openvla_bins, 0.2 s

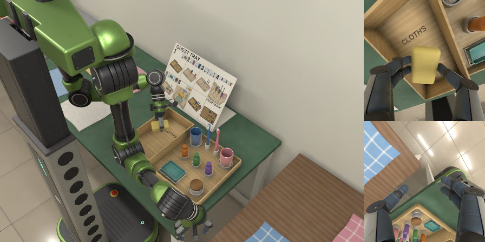R 38 396 1230, -1 70 72, -99 11 -12, 65, tips 0 -42 146, 12 41 147, -12 41 147. L -100 15 1636, 0 69 72, 18 71 -68, 47, tips 0 32 145, 12 -31 147, -12 -32 147. Base. Camera 1312, 0 -69 -72

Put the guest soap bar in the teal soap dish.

128 128 128 128 128 128 134 128 128 128 128 128 128 128 128 128 136 148 109 128 149 148 65 128 128 128 128 128 128 128 128 128 128 128 128
